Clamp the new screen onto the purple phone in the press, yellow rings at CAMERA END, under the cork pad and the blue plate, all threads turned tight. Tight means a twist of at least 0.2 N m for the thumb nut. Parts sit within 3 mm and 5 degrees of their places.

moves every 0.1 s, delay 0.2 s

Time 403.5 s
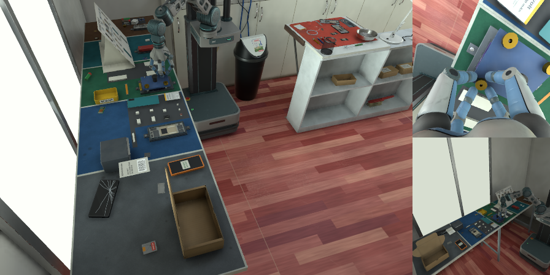C546 R437721598500600500401500489031t500475657i525500657m500525657r475500657e476628651

R500500501500438500500
R501500500500438500500
R501500500500437500500
R500500500500437500500
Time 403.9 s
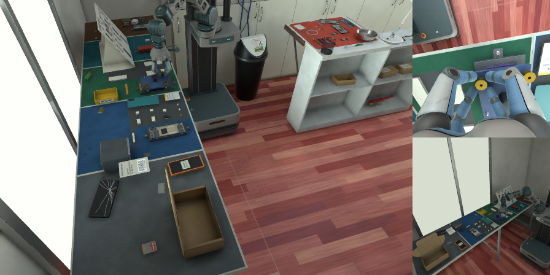C546 R437721598500600500446500416031t500475657i525500657m500525657r475500657e475627652

R500500500500438500500
R500500500500438500500
R500500500500438500500
R500500500500438500500
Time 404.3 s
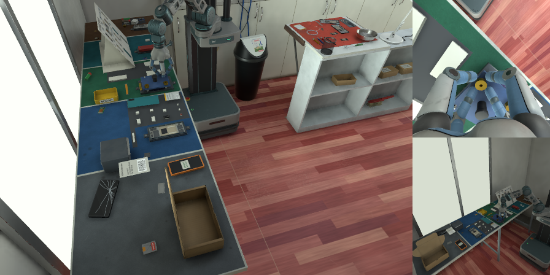C546 R437721598500600500532500405031t500475657i525500657m500525657r475500657e472626653

R500500500500438500500
R500499500500437500500
R500499500500437500500
R500500500500438500500
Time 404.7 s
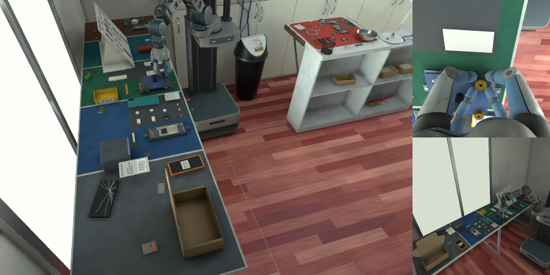C546 R437721598500600500594500466031t500475657i525500657m500525657r475500657e470626654

R500500500500438500500
R500500500500442500500
R500500500499462500500
hold
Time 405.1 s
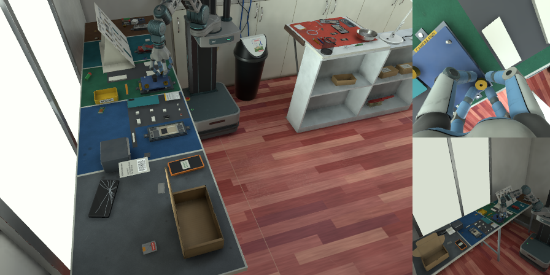C546 R437721598500600500585500552031t500475657i525500657m500525657r475500657e467626655

R500500500500498500500
hold
hold
R500499500500501500500t500504500i496500500m500496500r504500500
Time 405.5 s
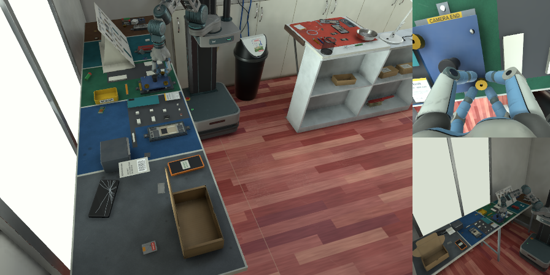C546 R437721598500600500563500577031t500475657i525500657m500525657r475500657e466626656

R500499500500502500500
R500500500500504500500i496500500r504500500
R500500500500506500500t500504500i496500500m500496500r505500500
R500500500500511500500t500504500i496500500m500496500
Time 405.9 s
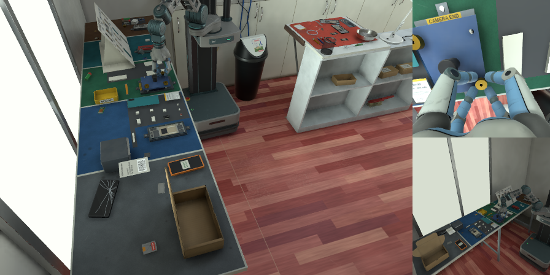C546 R437721598500600500564500577026t500477657i523500657m500523657r477500657e466626656

R500500500500519500500t500499500i499500500m500499500r501500500
R500500500500536500500t500507496i488500494m500488494r512500494
R500501500500551500500t500515491i476500486m500477486r524500486
R500500500500559500500t500520488i469500480m500469480r531500479
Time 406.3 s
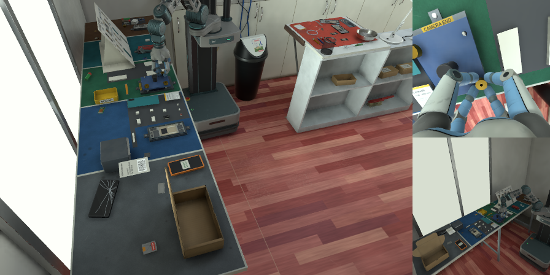C546 R437721598500600500576500565023t500479658i521500658m500521658r479500658e467626656

R500500500500560500500m500471482r530500481
R500499500500560500500t500518490
R500499500501561500500
R501499500501561500500
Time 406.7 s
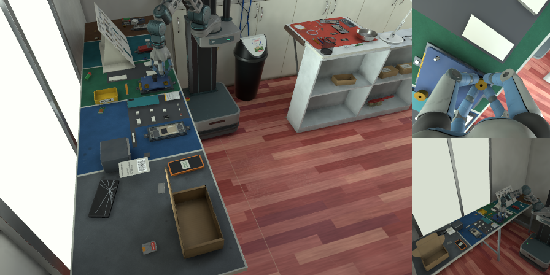C546 R437722598500600500600500492019t500481655i519500656m500519656r481500656e469626655

R501499500500561500500
R501499500500560501500
R501499500500560500500
R500499500500561500500
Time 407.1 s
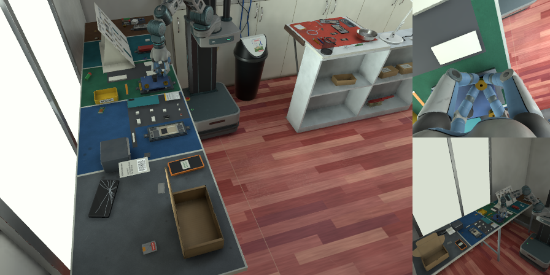C546 R437722598500600500558500418019t500481656i519500656m500519656r481500656e471626653

R500499500500561500500
R500499500500560500500
R501499500500560500500
R501499500500561500500
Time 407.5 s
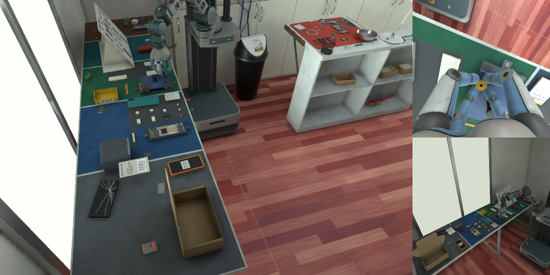C546 R437722598500600500475500403019t500481656i519500656m500519656r481500656e474627652

R501499500500561500500
R500499500500560499500
R500499500500560499500
R500499500500561500500
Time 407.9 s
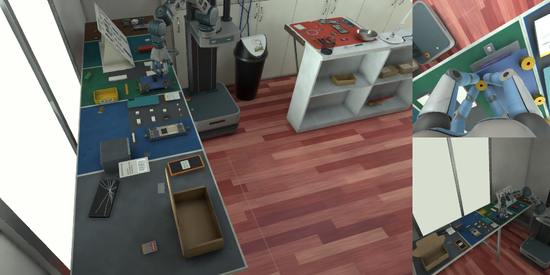C546 R437722598500600500410500457019t500481655i519500656m500519656r481500657e476628651

R500499500500561500500
R500499500500561500500
R500499500500561500500
R500499500500561500500
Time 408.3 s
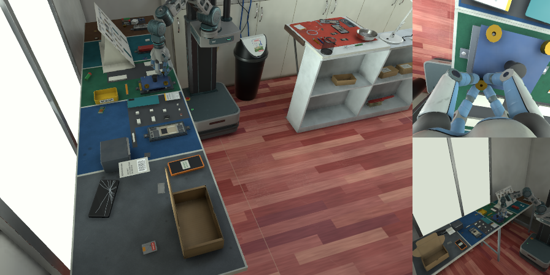C546 R437722598500600500409500541019t500481656i519500656m500519656r481500656e477629651

R500499500500560500500
R500499500500560500500
R500499500500557500500
R500499500500537500500
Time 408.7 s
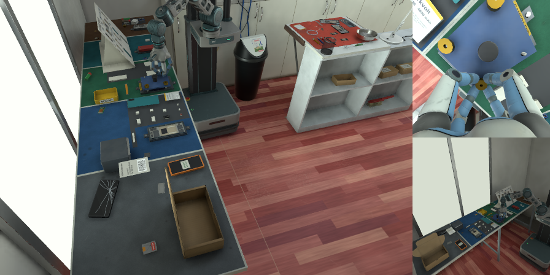C546 R437722598500600500472500596019t500481656i519500656m500519656r481500656e479630650

R500499500500515500500
hold
Rt500517491m500471481r530500481
hold
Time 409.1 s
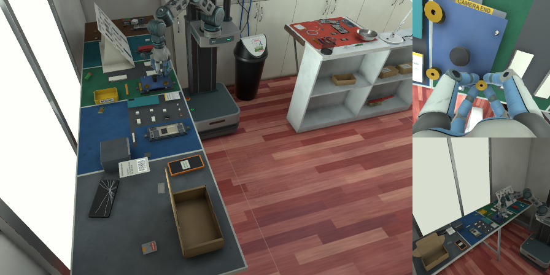C546 R437722598500600500526500596019t500481656i519500656m500519656r481500656e479631650

hold
hold
R500498500
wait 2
R500498500500498500500t500509496i484500492m500484492r516500492
R500498500500493500500t500499500i501500500m500499500r501500500
R500498500500473500500t500498500i502500500m500502500r498500500
R500498500500451500500t500496500i504500500m500504500r496500500
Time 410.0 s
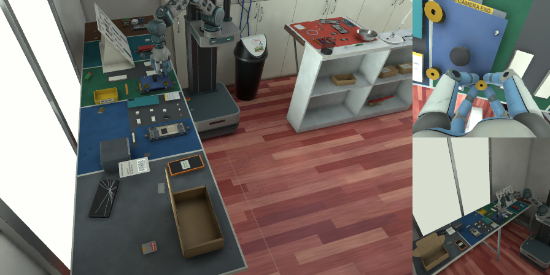C546 R437722598500600500524500597020t500481656i520500657m500519656r481500657e479631650

R500499500500440500500m500503499
R500501500500438500500
R500501501500438500500i502500500m500502500r497500500
R500500501500437500500t500498500i503500500m500503500r497500500e499499501
